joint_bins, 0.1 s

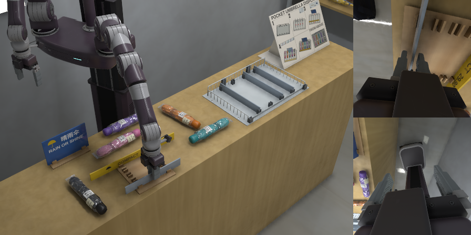R joints -27 14 20 116 0 31 27, 348 -38 1209, 0 0 -100, 0 -100 0, 94. L joints 50 78 13 42 -1 47 -75, 403 603 989, -1 1 -100, -43 -90 0, 24. Torso joints 956. Base. Camera 1430 1267 2277, -68 -37 -63, -47 88 -1

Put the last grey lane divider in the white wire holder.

128 128 128 128 128 128 128 255 128 129 128 127 128 129 128 0 128 128 128 128
